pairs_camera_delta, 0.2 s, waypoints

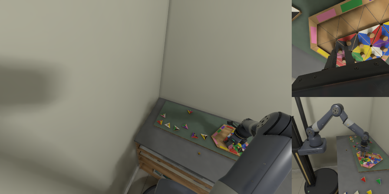R 601 336 719, -1 76 65, 86 -32 39, 24. Base. Camera 768, 0 -75 -66

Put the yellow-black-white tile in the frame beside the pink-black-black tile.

position x=-1 y=-12 z=-9 rotation rx=-0.1 ry=+0.4 rz=+0.4 | base forward=+0 left=+0 turn_left=+0.0
